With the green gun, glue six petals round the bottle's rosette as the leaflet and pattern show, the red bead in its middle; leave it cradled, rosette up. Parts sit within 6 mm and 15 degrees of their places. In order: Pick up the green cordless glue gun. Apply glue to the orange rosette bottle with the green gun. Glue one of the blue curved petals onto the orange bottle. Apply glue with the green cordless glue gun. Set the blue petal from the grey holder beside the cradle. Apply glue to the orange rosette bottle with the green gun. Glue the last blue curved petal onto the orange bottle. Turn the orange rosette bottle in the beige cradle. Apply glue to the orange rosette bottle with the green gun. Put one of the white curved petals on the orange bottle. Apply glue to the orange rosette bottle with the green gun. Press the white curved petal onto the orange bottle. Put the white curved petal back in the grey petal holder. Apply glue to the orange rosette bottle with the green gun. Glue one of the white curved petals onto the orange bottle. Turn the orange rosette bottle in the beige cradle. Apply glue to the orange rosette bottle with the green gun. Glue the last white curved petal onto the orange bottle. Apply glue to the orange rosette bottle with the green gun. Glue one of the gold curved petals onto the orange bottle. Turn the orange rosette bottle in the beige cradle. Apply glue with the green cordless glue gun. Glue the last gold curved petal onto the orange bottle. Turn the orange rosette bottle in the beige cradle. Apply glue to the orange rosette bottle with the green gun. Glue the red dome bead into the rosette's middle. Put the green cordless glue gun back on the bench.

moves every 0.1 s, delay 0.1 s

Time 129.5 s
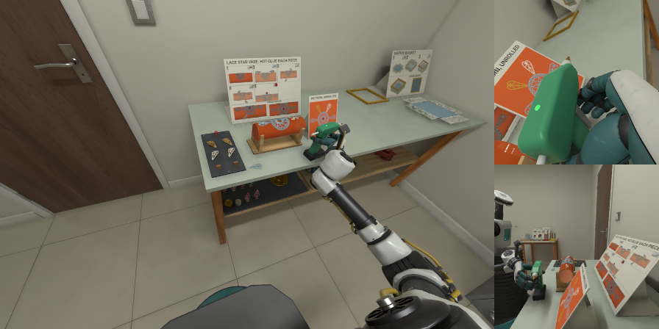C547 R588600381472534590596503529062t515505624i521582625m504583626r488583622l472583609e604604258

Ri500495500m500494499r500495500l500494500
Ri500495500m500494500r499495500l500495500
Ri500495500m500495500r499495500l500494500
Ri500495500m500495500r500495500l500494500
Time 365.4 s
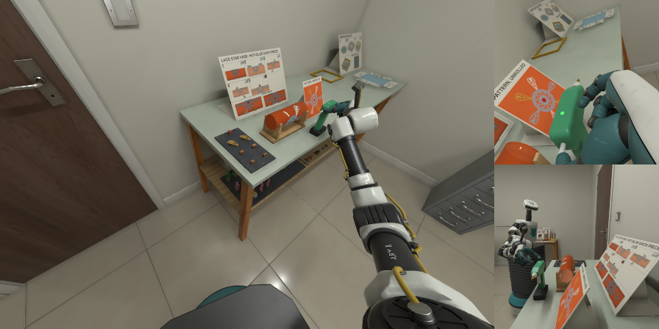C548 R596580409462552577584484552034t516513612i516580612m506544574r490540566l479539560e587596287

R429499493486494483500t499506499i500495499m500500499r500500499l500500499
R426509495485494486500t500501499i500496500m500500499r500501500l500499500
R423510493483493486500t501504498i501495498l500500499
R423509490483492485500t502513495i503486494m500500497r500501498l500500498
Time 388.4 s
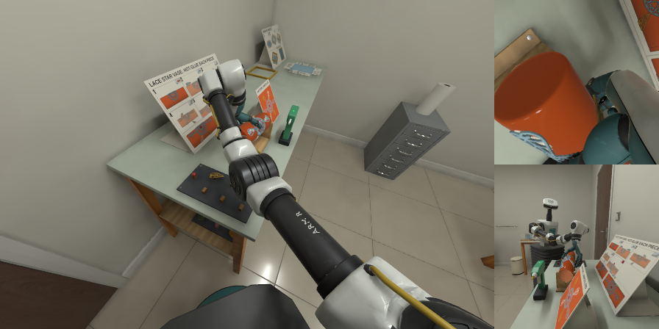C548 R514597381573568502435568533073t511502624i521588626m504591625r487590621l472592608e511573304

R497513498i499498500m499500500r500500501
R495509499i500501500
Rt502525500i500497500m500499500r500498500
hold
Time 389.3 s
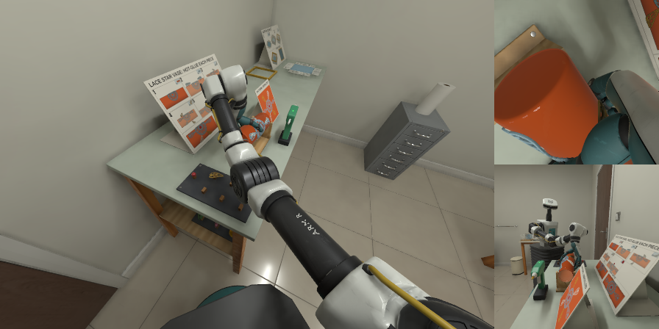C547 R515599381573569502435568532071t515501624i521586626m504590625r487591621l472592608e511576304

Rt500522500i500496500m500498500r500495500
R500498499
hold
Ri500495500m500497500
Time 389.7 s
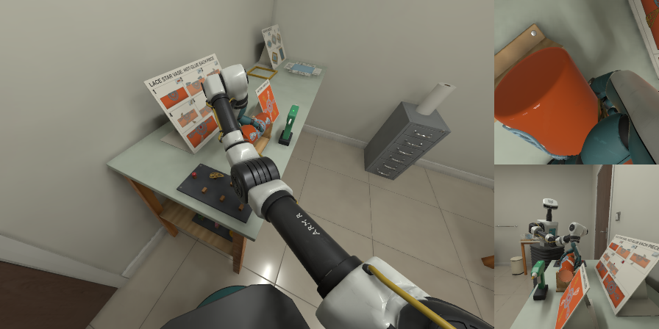C548 R516599380573568502435569532071t515503624i521587626m504591625r487591621l472592608e512576304

Rt499520500
hold
R500498498500500500500
Ri499493501
hold
Rm500495500r501494501
Rt500511501i500495500m500497500r501496500
Rt500502500i500499500m500499500r500499500
Rt500498500i500502500m500502500r500502500l500502500
Rt500497500i500504500m500504500r500504500l500503499
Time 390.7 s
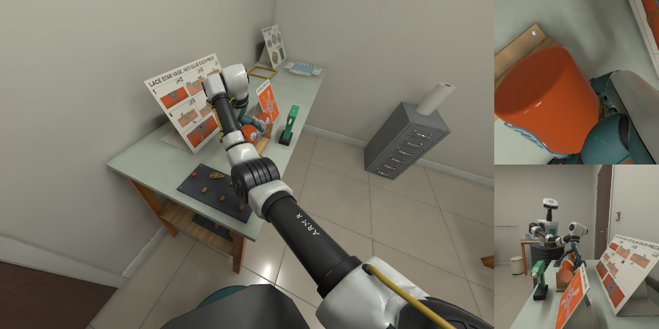C548 R516599380573568502435569531072t515503625i520588626m504592626r487593621l472592608e512576303

Rt500492500i500508500m500509500r500509500l500509496
Rt500489499i500513498m500510500r500509500l500510495
Rt500492499i501512497r500507500
Ri501510497l500503499
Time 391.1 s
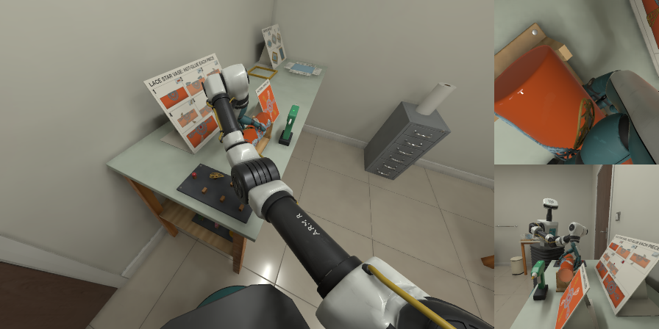C548 R516599380573568502435569532090t515494624i521599626m504600626r487601621l472600604e512576303

Ri500502500
Ri500498501
R496500499
R489504499i500498501
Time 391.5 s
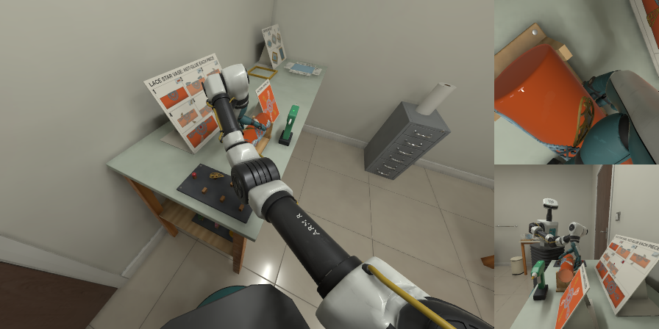C548 R516599380573568502435569532096t515491624i521605624m504603626r487604621l472602604e512576303

R484505499502500502500
R484500498503500506500
R488493497506500512500
R494488496509500518500
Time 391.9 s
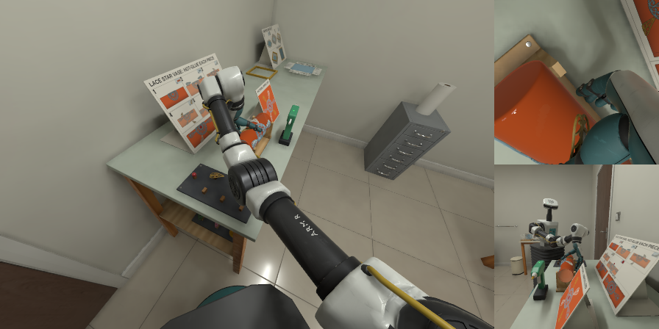C548 R511601380571571503433566533096t515489623i521603625m504603626r487604621l472601604e511576303

R500487495511500524500
R505487494513500528500
R509490493514500530500
R512492493515501532500
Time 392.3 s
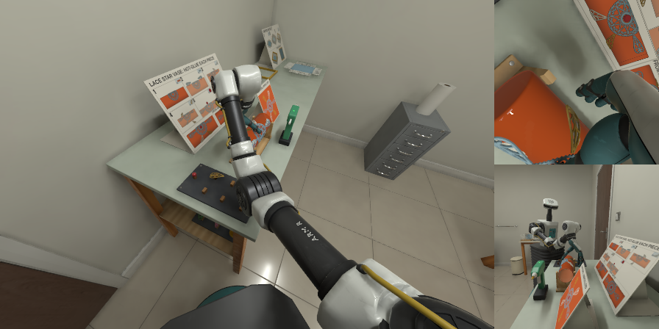C548 R509597379547587515417538541096t515490624i521603625m504603626r487604621l472601604e517587300

R514495493515501533500
R514498493515500533500
R514500492515500533500
R513502492515500533500
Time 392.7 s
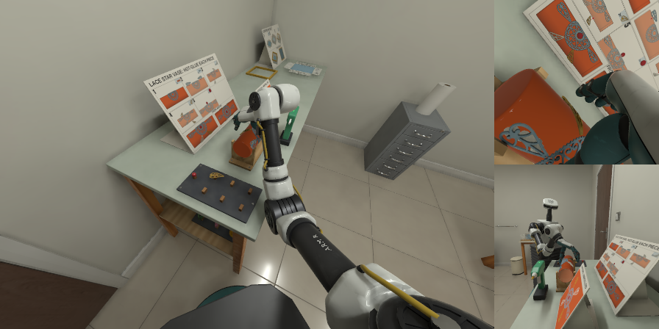C548 R513596378507593535411490544096t515491624i521603625m504603626r487604621l472602604e539605295

R512503492515500532500
R511505492515499532500
R510506493514500530500
R509506496511500525500
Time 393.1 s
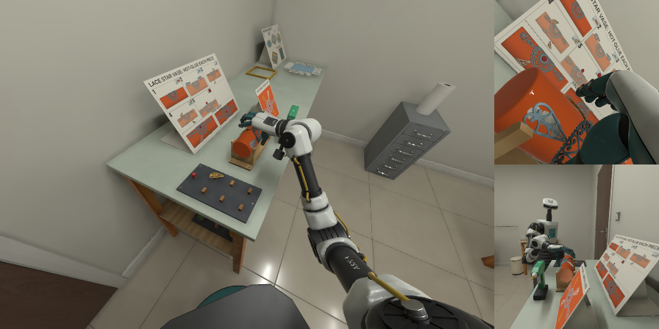C548 R515596375469578554425445536096t515491624i521603625m504603626r487604621l472602604e569615279

R507504498508501518500
R504502500505501510500
hold
hold
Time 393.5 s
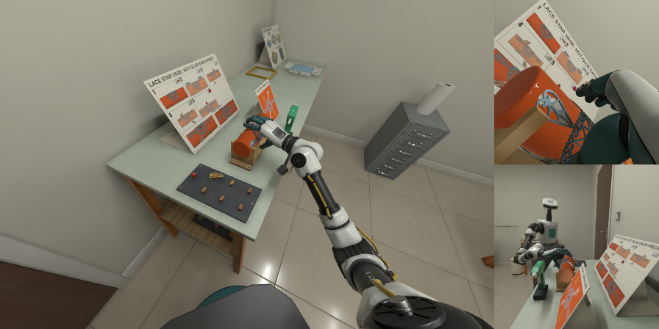C548 R517598375451561562442424529096t515491624i521603625m504603626r487604621l472602604e582615269

hold
R498500502
R496502506t500505501i500497500m500496500r500495500l500497501
R495504508500500499500i500497500
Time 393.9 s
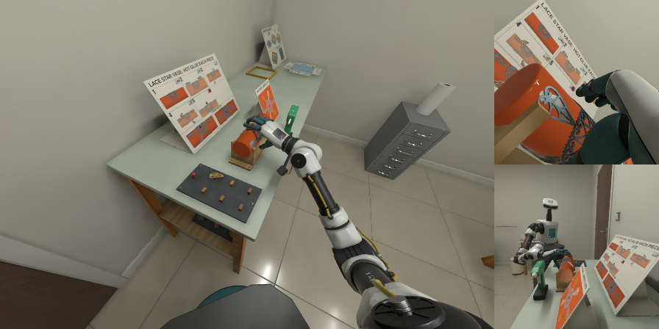C548 R517599376450560563443423528096t515491624i521602625m504603626r487604621l472601604e582615269

R495504508t500507501i500498500m500496500r500495500l500495502
R496502504t500505500i500502499m500496500r500495500l499495502
R498499501m500496500r500495500l499494502
Rt500503499i500504498m500496499r500495500l499494501
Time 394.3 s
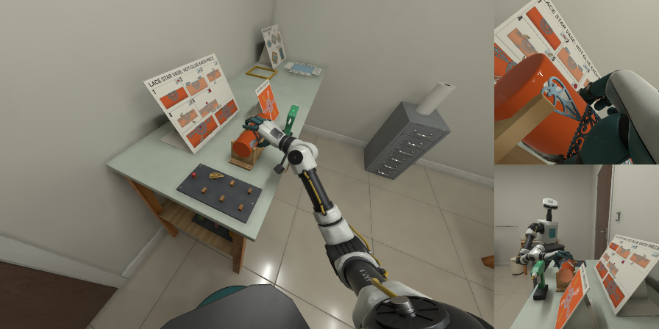C548 R516601379451561563442424529083t515498625i521595627m504598626r487597621l473591609e577616271

Rt500504500i500508498m500496500r500495500l500497500
Rt501500500m500495500r500495500
Rt500499500i500507498m500495500r500495500
Rm500495500r500495500l499503498
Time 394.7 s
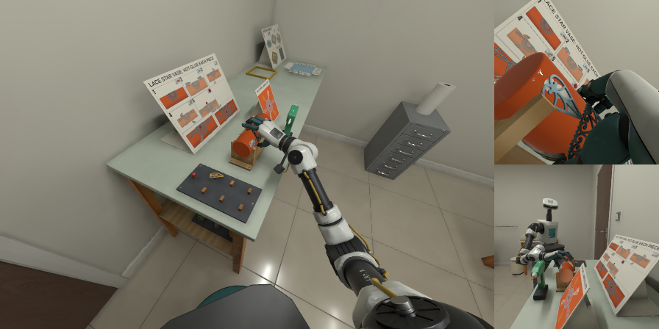C548 R516600379451561563442424529083t515499624i521602625m504592625r487590621l474583611e577616271

Rm500495500r500495500l499503498
Rm500495500r500495500l499507498
Rm500495500r500495500l499508498
Rt500505501i500499501m500499500r500505500l499509497
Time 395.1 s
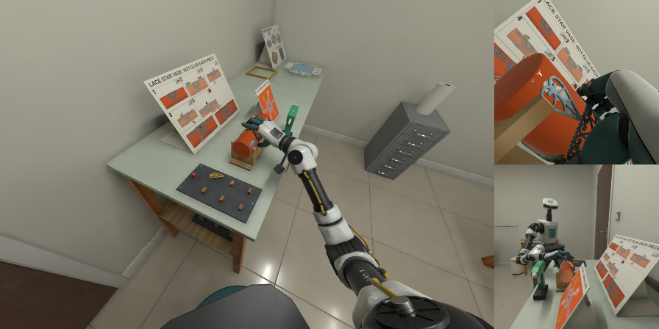C548 R516600379451561563442424528082t515499624i521603625m504587625r487585621l474584610e577616271

Rt500513501i500495502m500499500r500507500
Rt501520501i500492502m500497500r500506500
Ri500493502m500494499
R498497499498500496500t501516500i500495501m500491499r500497500l499502499
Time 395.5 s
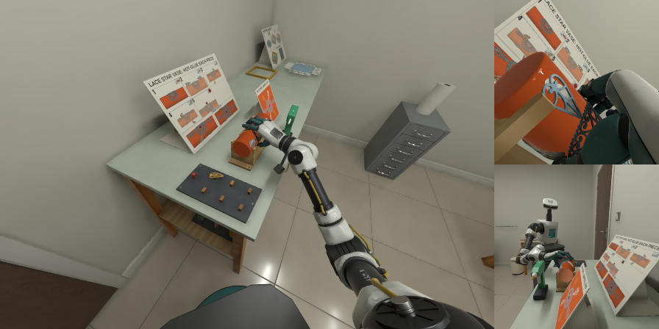C548 R516601379451561563442424529075t515503625i521597627m504589626r487591621l473589609e577616271

R497496500496500491500
R495495501493500485500i500498501m501489499l499503499
R495496501491500482500r500501500
R495496501491500483500m501490499
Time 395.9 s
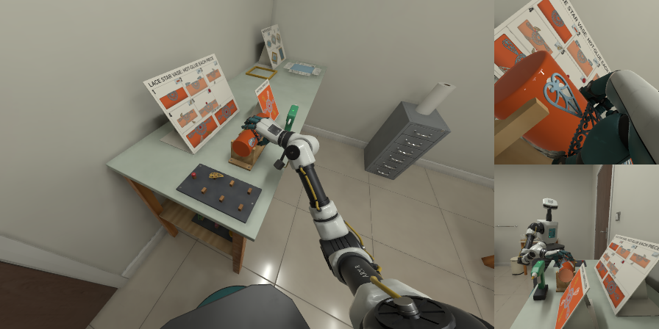C548 R515600379460571558432435533073t515504625i521595627m504589625r487588621l473588610e574616275

R496497500493500487500
R498498499496500492500
hold
R499499499
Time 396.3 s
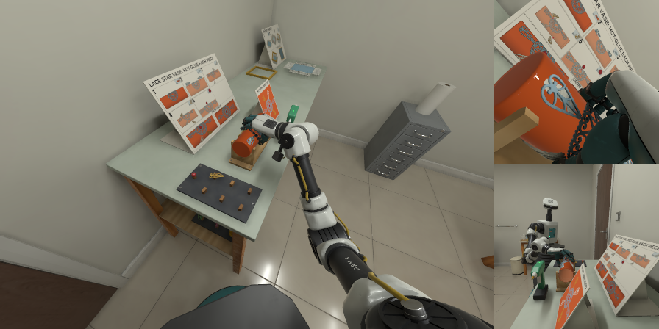C548 R515600379472581552423449538073t515503625i521594628m504588625r487589621l473589609e566615281

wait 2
Rt500508500i500499500m500496500l500501500
Rt500501500i500501500m500499500l500499500
R499498499t500498500i500502500m500502500r500502500l500502499
Rt500496500m500505500r500505500l500504499
Rt500490500i500504499m500515500r500511500l499513495
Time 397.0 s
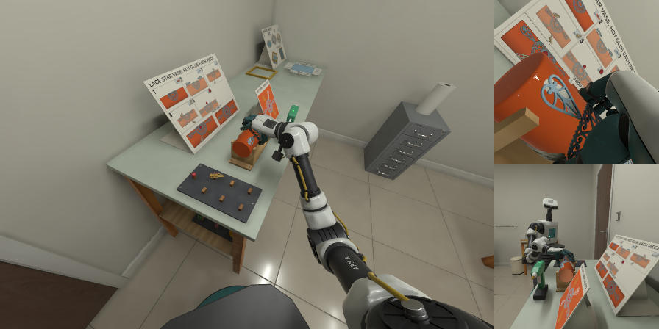C548 R515600379472581552423449538076t515501624i521595627m504589625r487590622l473589609e566615281

Rt500489499i500507498m500514500r500510500
Rt500494499i500507498m500509500r500509500l500508496
hold
R500497498i500501500l500502499
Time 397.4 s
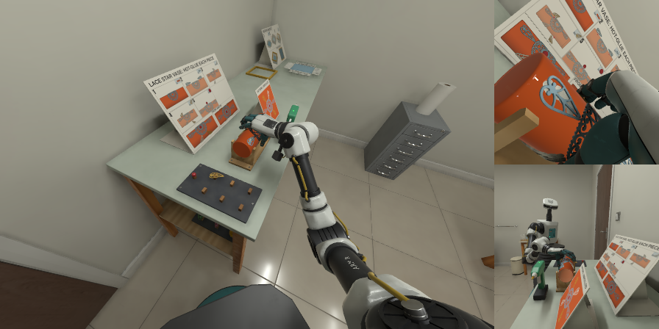C548 R515600379472581552423449538096t515490624i521601626m504603625r487602622l472600604e566614281

R500495497
R502492495502500503500
R505489491503500506500i500501500
R508489489506500512500i500501500
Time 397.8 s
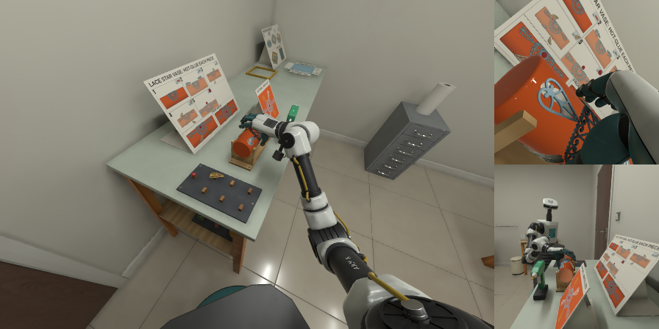C548 R516599378471580552424448538096t515491624i521602625m504604625r487604622l472602603e567614280

R509492489508500517500
R508497491509500519500
R506500495508500516500
R503501498505500510500
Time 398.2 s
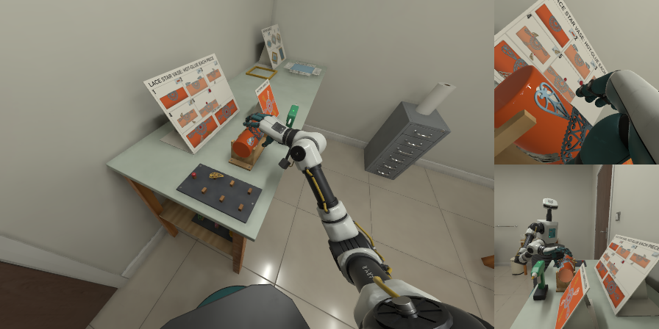C548 R518596375456568559436430532096t515491623i521602626m504604625r487604622l472602603e581614272

R501500499502500505500
hold
hold
hold
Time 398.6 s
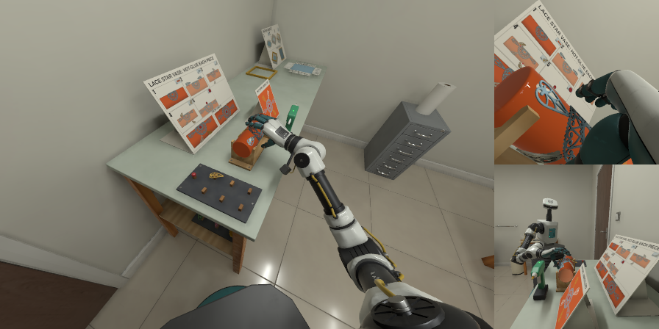C548 R519596375450560562443423528096t515491623i521602626m504604625r487604622l472602603e585614269

hold
hold
R498499498
hold
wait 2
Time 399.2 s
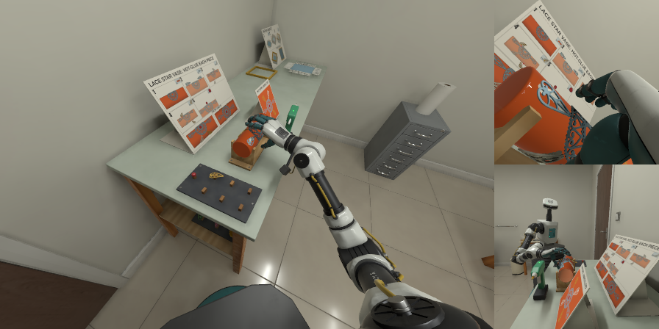C548 R519596374450560562443423528096t515491623i521602626m504604625r487604622l472602603e584614269

R497499501
R495502503
R493505506
R492507508500500499500t500505501i500498500m500495500r500495500l500497502
R493505507
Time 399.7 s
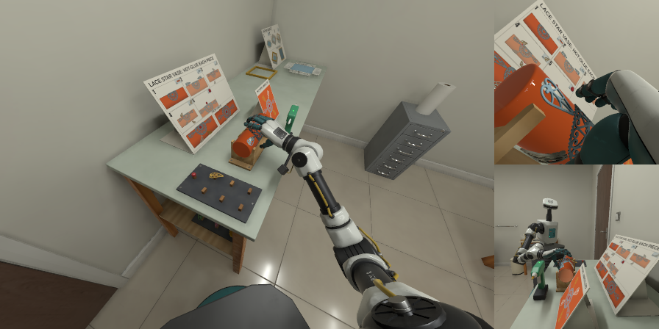C548 R517598376450560562443423528096t515491623i521602626m504604625r487604622l472602603e581615270

R495503505t500508501m500495500r500495500l500497502
R497501502m500495500r500495500l500498501
Rt500504500m500495500r500495500l500497501
Rt500499500m500495500r500495500l500495502
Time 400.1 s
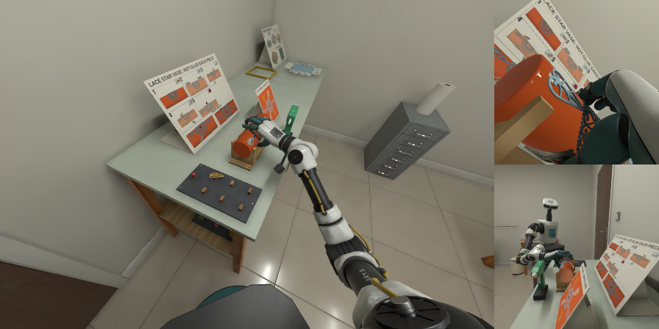C548 R516600379451561562442424529083t515498625i521595627m504597625r487598622l472598606e577616272

Ri500508498m500495500r500495500l500495502
Rm500495500r500495500l500494502
Rm500495500r500495500l500495501
Rm500495500r500495500l499497500
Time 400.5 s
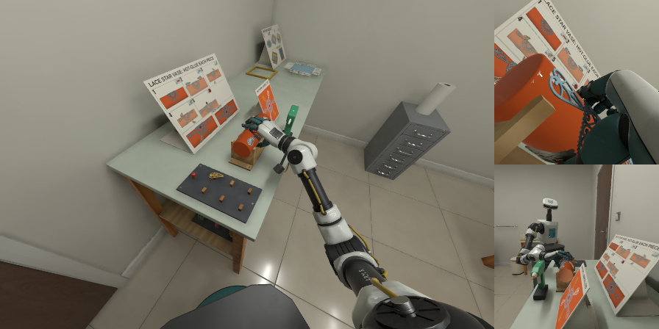C548 R515600379451561562442424529084t515497625i521601626m504591625r487591622l473589609e577616272

Rm500495500r500495500l499500499
Rt500499500m500495500r500495500l499502498
Rt500502500i500499500m500500499r500504500l499509497
Rt500509501i500496501m500499499
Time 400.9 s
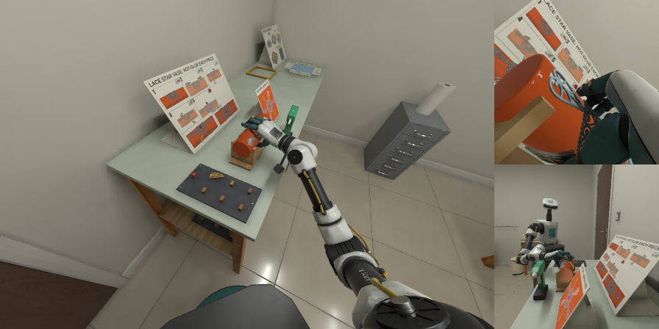C548 R515600379451561562442424528083t515497625i521603625m504586626r487586622l473584611e577616272

Rt501516501i500493502m500497499
Rt501517501i500493502m500495500r500501500l500502500
Ri500493502m500492500r500498500
R498496499499500497500l500499501
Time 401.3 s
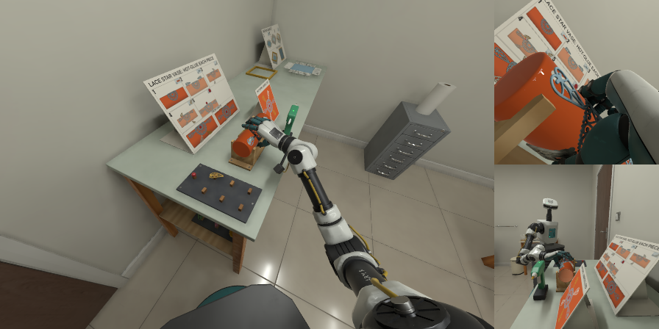C548 R516601379451561562442424529076t515502625i521597627m504588625r487590622l472592608e577616271

R498496499497500493500t500513500m500490499
R496496500494500487500t500514500r500498500
R495496501492500482500
R495495501490501477500r500498500
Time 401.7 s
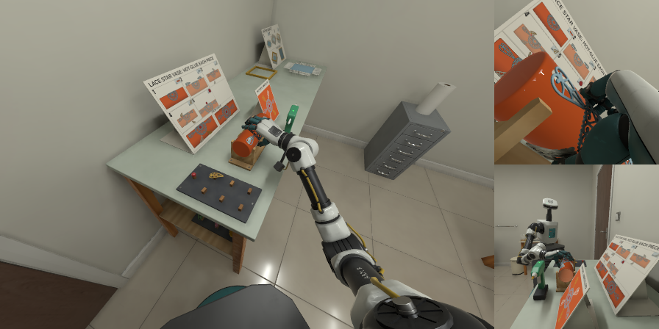C548 R515600379456567560435430531074t515502625i521594628m504588625r487589622l472591609e574616274

R495497501488501475500
R494497502488501475500
R494497502488500475500
R494498501487500474500
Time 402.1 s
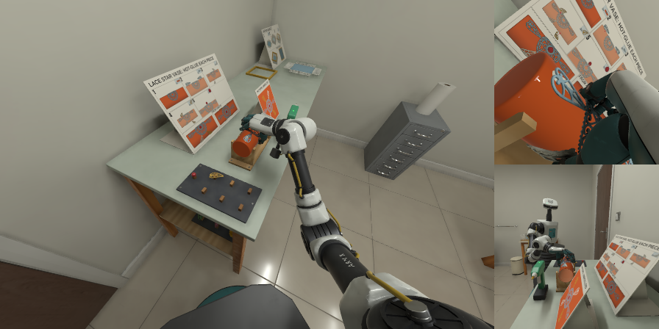C548 R515600379485587547417463541074t515501625i521593628m503587625r487588622l472591609e554612288

R494498501487500474500
R494498501488501475500
R494499501488501474500
R493500501488500474500
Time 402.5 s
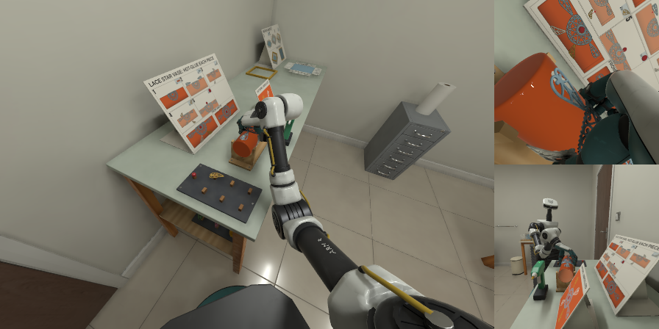C548 R514600380512594533410496544074t514501625i521593628m503587625r487588622l472591609e538604295

R493500501488500475500
R494501501488500475500
R494502501488500474500r501500500
R494502500489500475500
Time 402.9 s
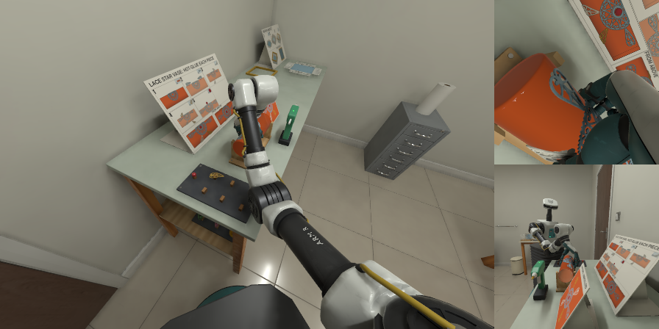C548 R514601380543589517416533542074t514501625i521593628m504587625r487588622l472591609e521592300

R494502500490500477500
R496502500492500483500
R497501499495500489500
R498501499498500494500
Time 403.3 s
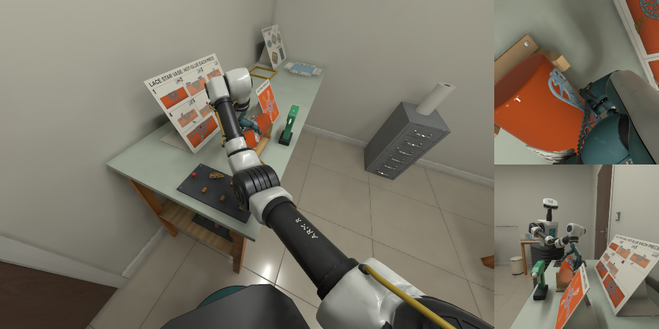C548 R513601380568574505430562535074t514501625i521593628m504587625r488589622l472591609e513580302

hold
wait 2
Rt501508501m500496500
Rt500501500m500499500
Rt500498500i500502500m500502500r500502500l500502499
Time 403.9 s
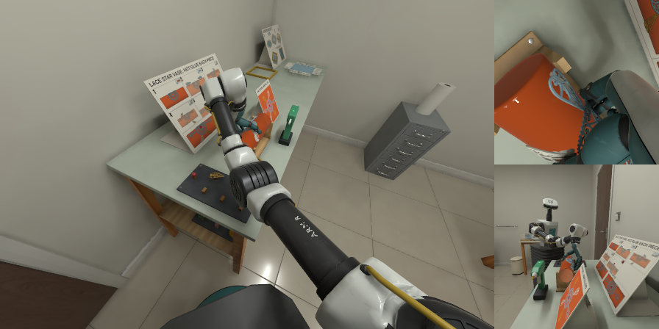C548 R513601380571570503433566534075t514500625i521593628m504587625r488589622l472591609e511578303

R499499499500500500500t500497500m500505500r500505500l500504498
Rt500492500i500505499m500515500r500514500l500511495
Rt501492499i500509498m500515500r500513500
Ri500509498m500510500l500506497
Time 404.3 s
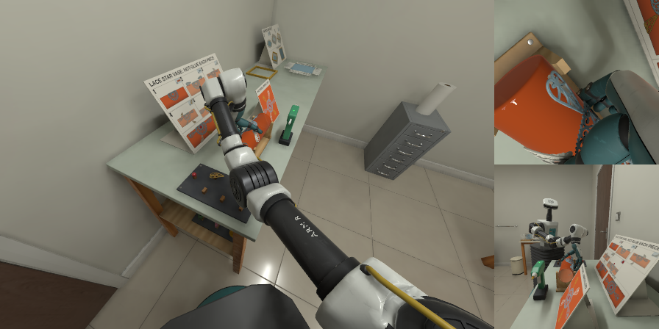C548 R513602380571570503433566533088t514493624i521595627m504597625r488598622l472598605e512578302

Rt501499500i500505499l500502499
R498497498i500502499
R495494498i500501500
R490488498
